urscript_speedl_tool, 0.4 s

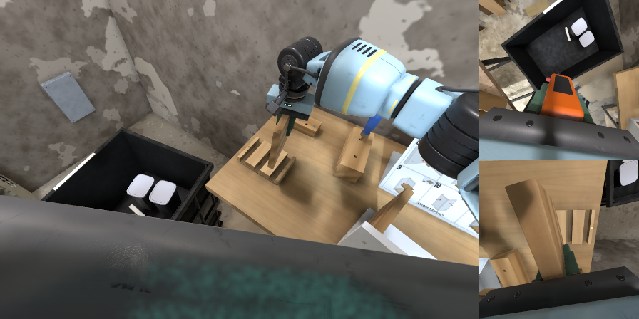R 127 447 440, 0 100 1, -91 0 42, 18. L -465 244 224, -1 100 0, 93 1 35, 42. Base. Head 9 53. Camera 626, 0 80 60, 100 0 0

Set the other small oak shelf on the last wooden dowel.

speedl(in_tool([0.048, -0.111, -0.108, -0.01, 0.00, -0.72]), a=5) # right
rq_move(255) # right
speedl(in_tool([0.000, 0.000, 0.000, 0.00, 0.00, 0.00]), a=5) # left
rq_move(181) # left
set_base([0.000, 0.000, 0.000])
set_head([0.00, 0.00])
